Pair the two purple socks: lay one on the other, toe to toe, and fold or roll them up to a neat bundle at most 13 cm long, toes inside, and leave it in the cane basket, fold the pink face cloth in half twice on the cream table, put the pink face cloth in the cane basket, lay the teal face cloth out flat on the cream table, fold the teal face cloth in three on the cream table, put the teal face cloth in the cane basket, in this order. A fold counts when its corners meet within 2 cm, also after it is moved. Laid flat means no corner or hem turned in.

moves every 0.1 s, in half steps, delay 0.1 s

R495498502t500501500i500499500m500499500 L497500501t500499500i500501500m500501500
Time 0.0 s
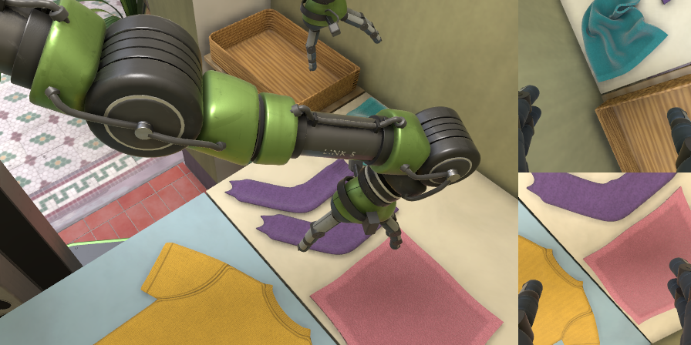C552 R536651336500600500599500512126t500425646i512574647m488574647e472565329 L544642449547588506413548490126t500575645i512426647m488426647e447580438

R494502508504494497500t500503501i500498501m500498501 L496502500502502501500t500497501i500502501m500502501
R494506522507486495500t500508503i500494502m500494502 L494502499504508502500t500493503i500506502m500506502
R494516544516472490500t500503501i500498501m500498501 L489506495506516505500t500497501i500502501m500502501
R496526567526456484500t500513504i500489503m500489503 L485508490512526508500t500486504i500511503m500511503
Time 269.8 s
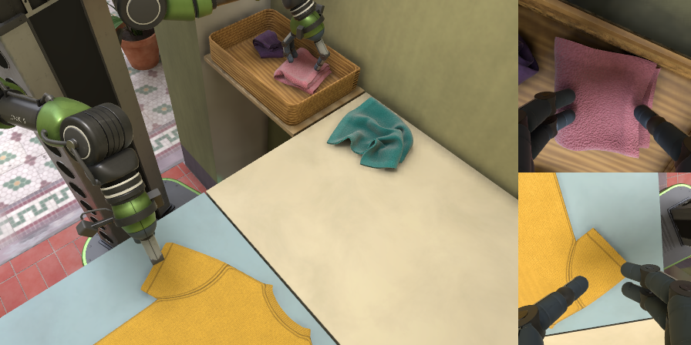C552 R451665340499600500446499584033t500474645i512525647m488525647e364612392 L529680489503600507583501445060t500539645i512462647m488462646e435617457

L500518500
L500512500
hold
hold
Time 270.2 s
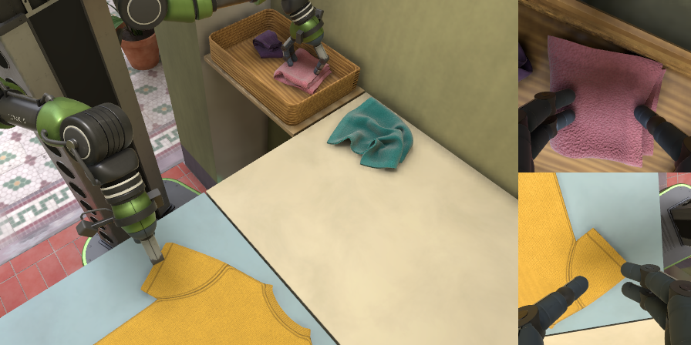C552 R451665340499600500446499584033t500474645i512525647m488525647e364612392 L529683489503600507583501445060t500539645i512462647m488462646e435617458

hold
L497504501500502500500
L496504505500504500500
L492506507500510500500
L488506510500516500500
L486506511500520500500
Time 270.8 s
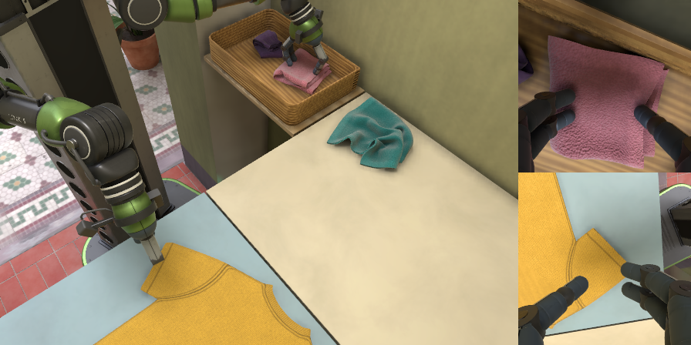C552 R451665340499600500446499584033t500474645i512525647m488525647e364612392 L528683489504600507582501442060t500540645i512462647m488462646e435617457

L485506513500520500500
L485506513500518500500t500499500
L488506510500514500500
L492506507500510500500
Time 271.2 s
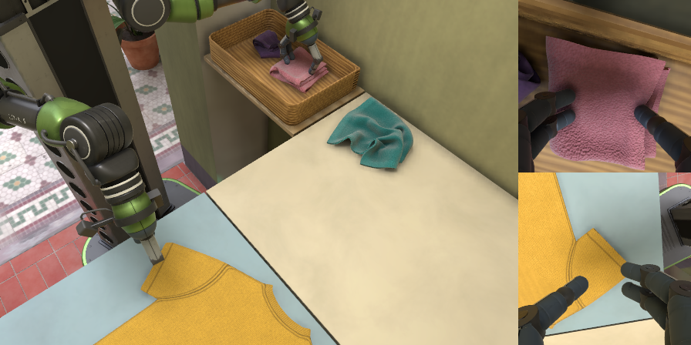C552 R451665340499600500446499584033t500474645i512525647m488525647e364612392 L526684491505600507574501433060t500540645i512462647m488462646e437617456

Lm500499501
hold
hold
L499498502
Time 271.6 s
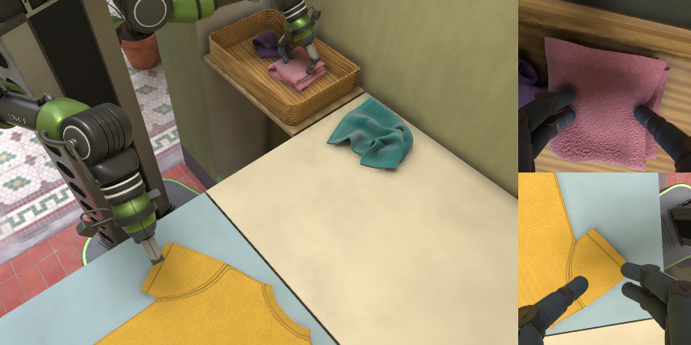C552 R451665340499600500446499584033t500474645i512525647m488525647e364612392 L525684492505600507571501430060t500539645i512462647m488463647e437617455

L500490500m500501500
L501478498500502500500t500498500i500501500m500500499
L503466495499504497500t500496500i500504500m500504500
L508454488499506493500t500499500i500501500m500501500
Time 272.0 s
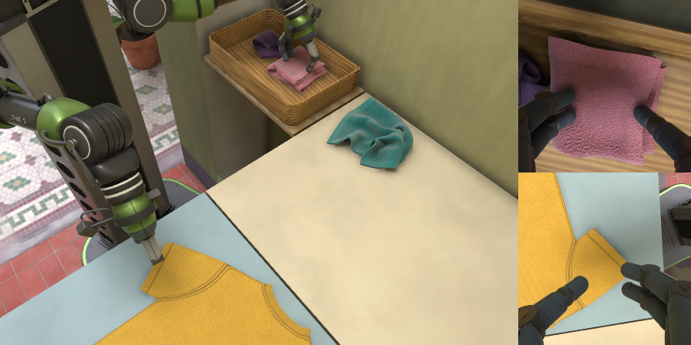C552 R451665340499600500446499584033t500474645i512525647m488525647e364612392 L525682492505600507571501430059t500539645i512462647m488463647e437617455

L513450482501510489500t500495500i500504500m500505500
L514458480501510489500t500489498i500508499m500509499
L512470484500508491500t500495500i500505500m500505500
L507484490t500497500m500503500
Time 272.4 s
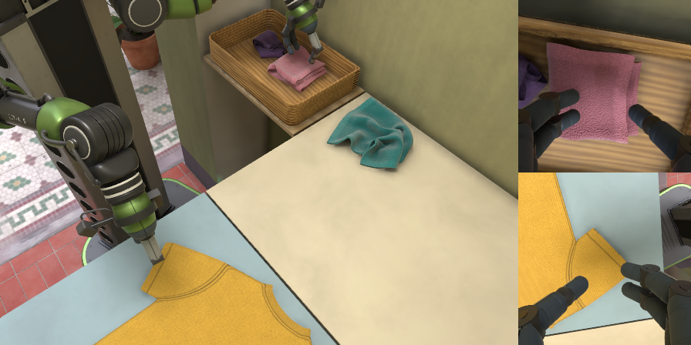C552 R451665340499600500446499584033t500474645i512525647m488525647e364612392 L527673489511599507567497426046t500531645i512468646m488469646e435616455

L504494495499502497500t500502501m500499500
Lm500499500
hold
hold
L496490489500514504500t500499500
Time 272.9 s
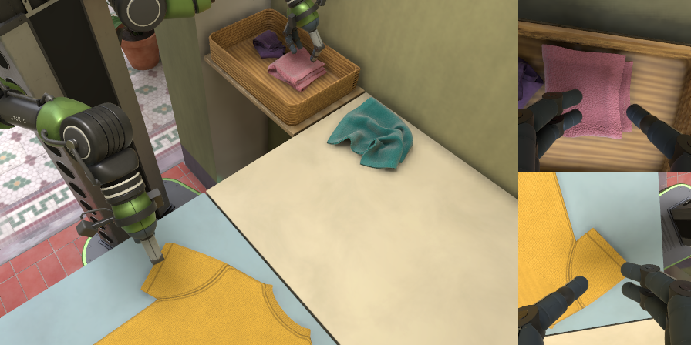C552 R451665340499600500446499584033t500474645i512525647m488525647e364612392 L528672488513599506566496425045t500532645i512469647m488470646e435616455

L493476474500532509500t500499500
L488458447500562513500t500496500i500503500m500503500
L481450424505586513500t500499500i500502500m500502500
L482456404514604509500t500495499i500504499m500504499
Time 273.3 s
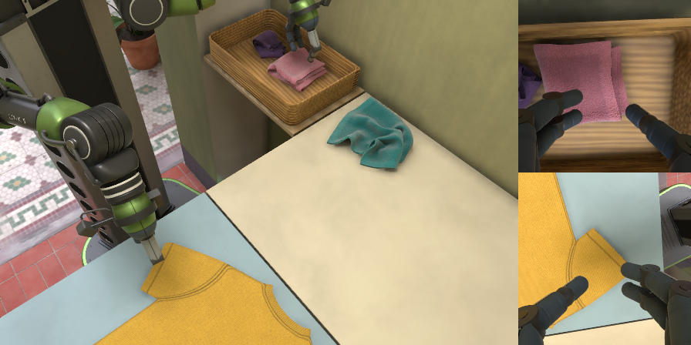C552 R451665340499600500446499584033t500474645i512525647m488525647e364612392 L526667482509600504546499411042t500530645i512470647m488470646e436617457

L489470395521614502500t500501500i500501500m500500501
L498488390526616493500m500499500
L506498392525616485500
L514506398512612475500
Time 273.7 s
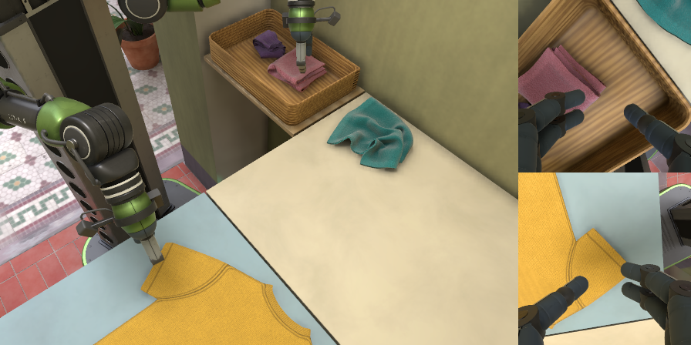C552 R451665340499600500446499584033t500474645i512525647m488525647e364612392 L525661464514598511481514403041t500529645i512472646m488471647e436618465

L523512407495608469500
L529516418485604462500
L531516431487602458500
L529514445504604460500
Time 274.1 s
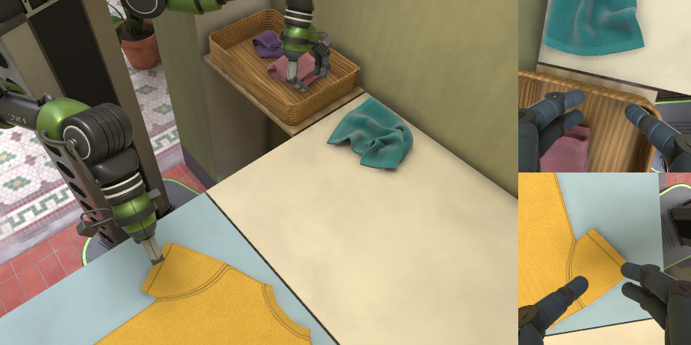C552 R451665340499600500446499584033t500474645i512525647m488525647e364612392 L530663448536593494429524434042t500530645i512472646m488471646e437618470

L524512456526604461500
L519510465547606463500
L517510470560604464500
L515508474565604467500
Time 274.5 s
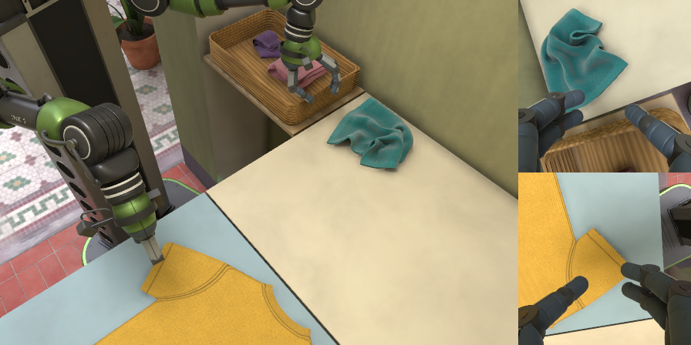C552 R451665340499600500446499584033t500474645i512525647m488525647e364612392 L535665440549585481413548494042t500530645i512472646m488471646e440618473

L514508476569602469500
L515508478570602474500
L517510479570602480500
L519512480567604490500
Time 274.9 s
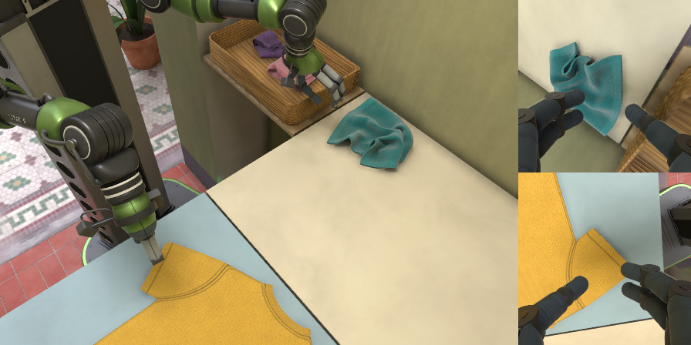C552 R451665340499600500446499584033t500474645i512525647m488525647e364612392 L538666436553584484442549565042t500530645i512472646m488471646e444619476

L519514483563606498500
L520516485560608505500
L520516487556610507500
L518516491553612510500
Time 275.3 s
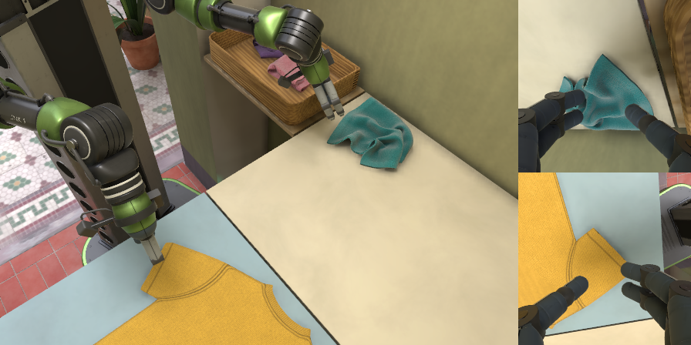C552 R451665340499600500446499584033t500474645i512525647m488525647e364612392 L541669433543589485499517598042t500530645i512472646m488471646e448619476

L514518494550614511500
L512518497548616512500
L511520501543616512500
L511520501540618515500
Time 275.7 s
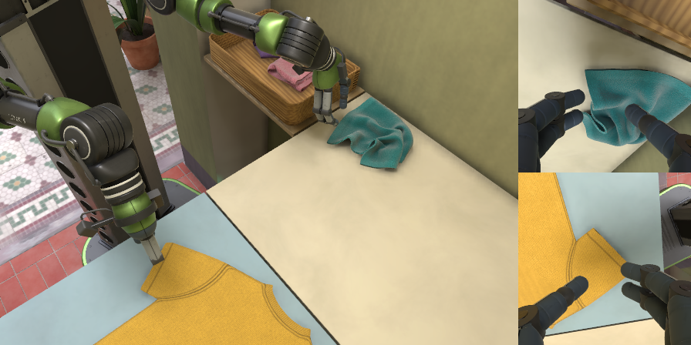C552 R451665340499600500446499584033t500474645i512525647m488525647e364612392 L544671431526596489563492577042t500530645i512472646m488471646e449620475

L512520503535618515500
L513518502528616516500
L513516502522608515500
L511512501516588512500
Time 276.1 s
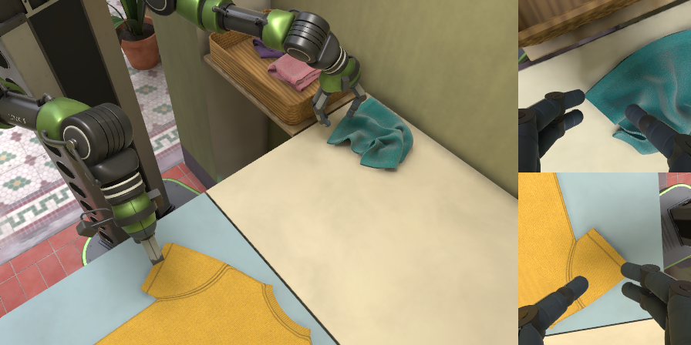C552 R451665340499600500446499584033t500474645i512525647m488525647e364612392 L545675431509599496599491514042t500530645i512472646m488471646e448619475

L508510502511562510500
L504506502506536505500
L502504501501516503500
hold
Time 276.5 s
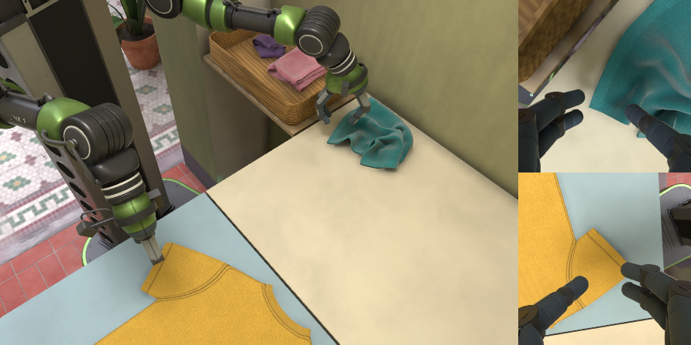C552 R451665340499600500446499584033t500474645i512525647m488525647e364612392 L546676432503600500597497478042t500530645i512472646m488471646e450620472

L499502502
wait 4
L497502501
hold
hold
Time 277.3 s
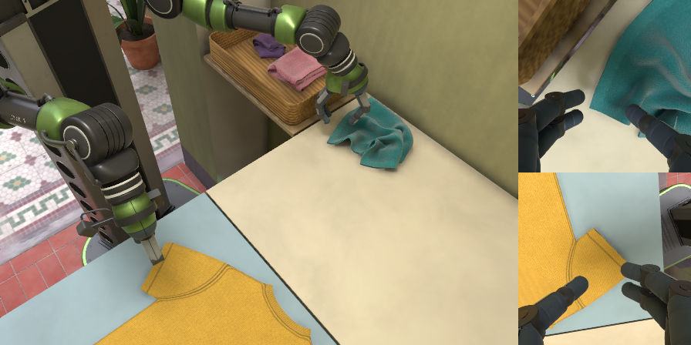C552 R451665340499600500446499584033t500474645i512525647m488525647e364612392 L546676432503600499597497477042t500530645i512472646m488471646e449620472

hold
L500510500
L500522500
L499538497
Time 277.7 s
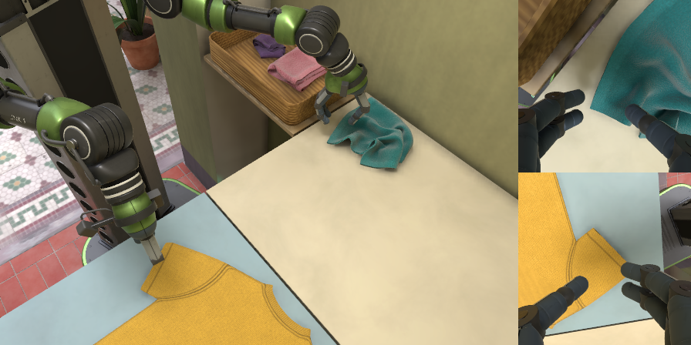C552 R451665340499600500446499584033t500474645i512525647m488525647e364612392 L546677432503600499597497477042t500530645i512472646m488471646e449620473

L499550497502500501500
L499554497
L501548498
L500536500
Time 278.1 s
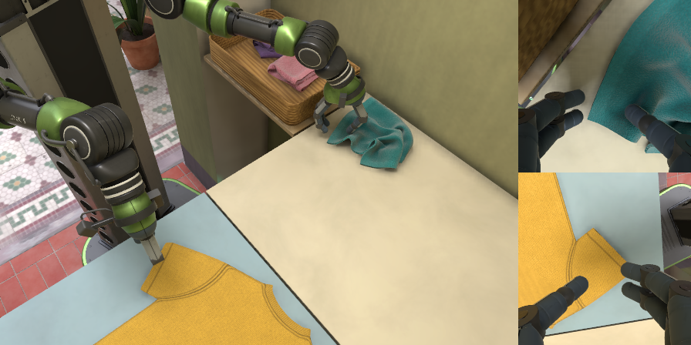C552 R451665340499600500446499584033t500474645i512525647m488525647e364612392 L546685431502600500597498477042t500530645i512472646m488471646e450620472

L500524500
L497514501
hold
hold
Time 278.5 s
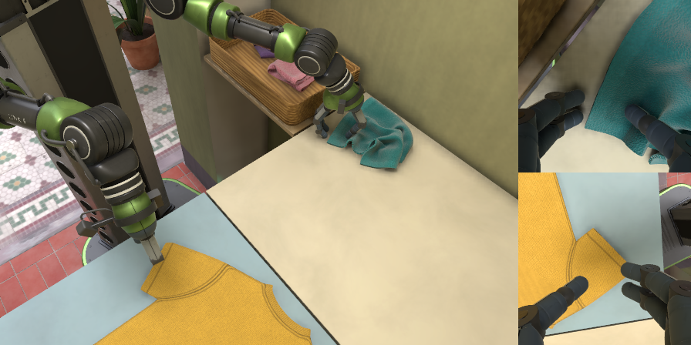C552 R451665340499600500446499584033t500474645i512525647m488525647e364612392 L546689431503600500597497477042t500530645i512472646m488471646e451620472

Lt500496500i500504500m500504500
L502506501i500505500
L504506500m500504500
L504506500t500496500i500505500m500504500
L504506500t500496500i500505500m500504500
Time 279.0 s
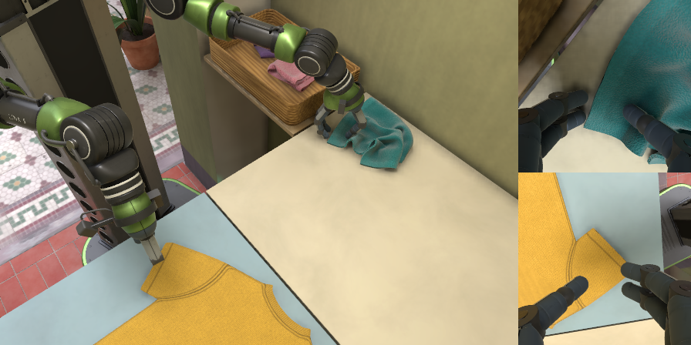C552 R451665340499600500446499584033t500474645i512525647m488525647e364612392 L547689431503600500597497477035t500527645i512475646m488474646e451620472

L504508500t500496500m500504500
L505508498t500496500i500505500m500504500
L505508498t500496500i500505500m500504500
L507508499m500504500
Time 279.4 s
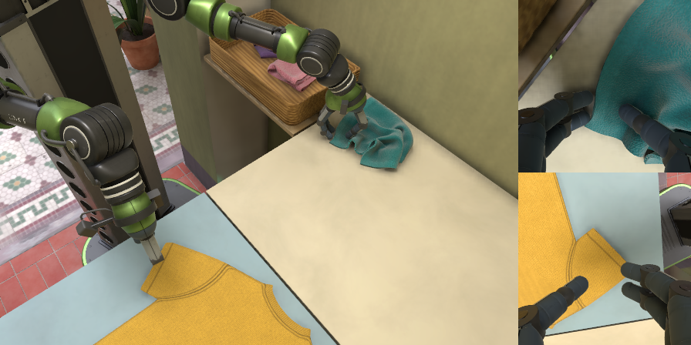C552 R451665340499600500446499584033t500474645i512525647m488525647e364612392 L548689431503600500597497477026t500523645i512480646m488478646e452620471

L506508501t500497501i500505500m500504500
L506508501t500497501i500505500m500504500
L504508500t500498501m500504500
L504508500t500497501i500505500m500504500
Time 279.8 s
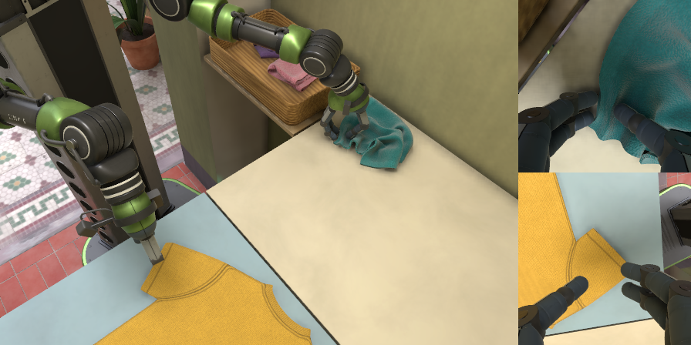C552 R451665340499600500446499584033t500474645i512525647m488525647e364612392 L549689430503600500597497477017t500517645i512485647m488482646e454620470

L504508500t500497501i500505500m500504500
Li500505500m500504500
Lt500497501i500505500m500504500
L497510501t500497501i500506500m500504500
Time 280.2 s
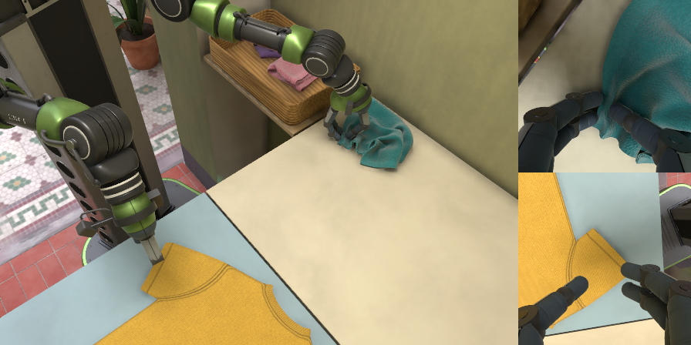C552 R451665340499600500446499584033t500474645i512525647m488525647e364612392 L551689430503600500597497477007t500513645i512490647m488487646e455620470

Lm500504500
Lt500502500i500507499m500505500
Lt500502500i500508499m500505500
Lm500506500
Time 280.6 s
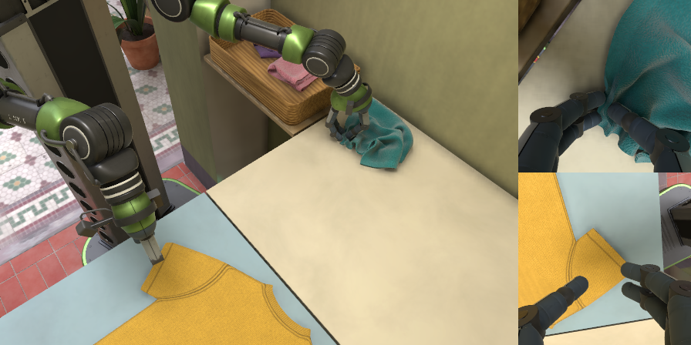C552 R451665340499600500446500584033t500474645i512525647m488525647e364612392 L551688430503600500597497477004t500512645i512493648m488490647e455620470

Lm500506500
L498510499m500506499
L496504489i500504498m500507499
L490496475t500495499i500507497m500505498
L478486449t500490496i500511495m500508496
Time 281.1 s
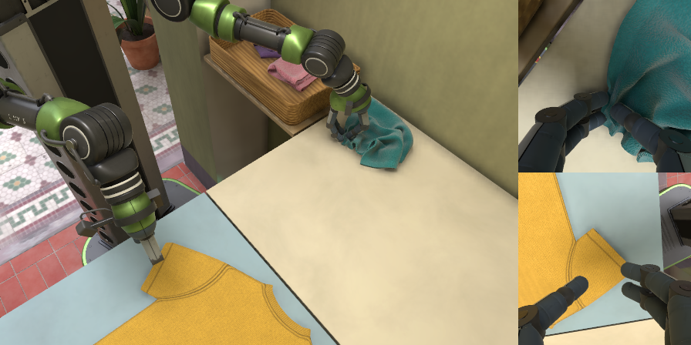C552 R451665340499600500446500584033t500474645i512525647m488525647e364612392 L550688429503600500597497477003t500515646i512495648m488495648e455620470

L463478426t500485494i500513494m500510494
L446480409499502502500
L434488403i500512494
L428496401499504502500
